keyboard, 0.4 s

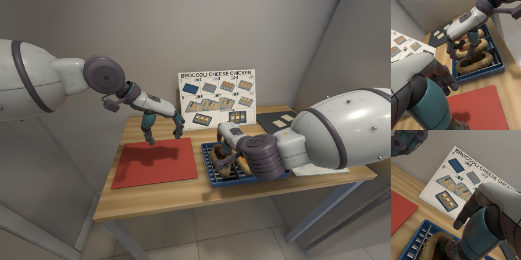R 104 415 437, -7 90 44, -15 -44 88, 14, tips 22 34 153, 23 83 155, 8 54 91. L -106 338 395, -1 100 -1, -90 -1 -43, 67, tips 22 -14 153, 30 -101 155, 6 -102 155. Base. Camera 1367, 0 62 79, 100 0 0

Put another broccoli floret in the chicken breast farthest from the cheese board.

R> d84 r17 s10 k7 l1 x1
